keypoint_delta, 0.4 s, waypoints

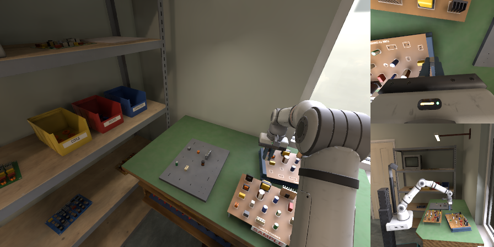R 397 557 569, -1 100 1, -94 -1 35, 11. Base. Camera 659, 0 54 84, 100 0 0

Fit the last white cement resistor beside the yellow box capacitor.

R583522485493499505512500496 B500500500
